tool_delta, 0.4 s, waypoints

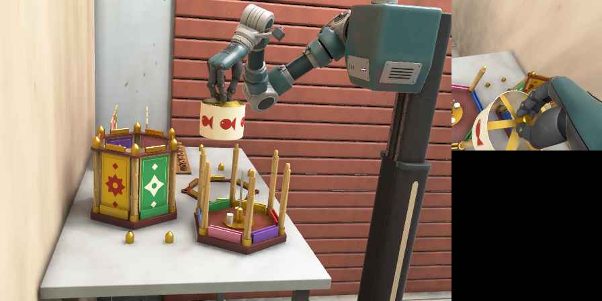R 10 193 1164, -2 100 0, -76 -1 -65, 7, tips 14 35 124, 24 55 126, 5 58 125, -10 42 56, -22 42 51. Base. Camera 514, 2 28 96, 100 -7 0

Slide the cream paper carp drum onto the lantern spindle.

R589517505499501470493t502514496i498492497m500493497r500500500l501499501 B500500500
